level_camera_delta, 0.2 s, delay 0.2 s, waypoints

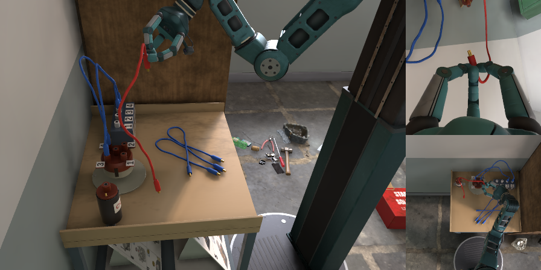R -117 336 734, -47 39 -79, 42 -69 -59, 8, tips 0 -10 152, 12 7 150, 12 -7 130. Base. Camera 705, 3 62 79, 100 -5 0

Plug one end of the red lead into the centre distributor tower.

R500500500500501500499t500521487i478488485m500500500 B500500500
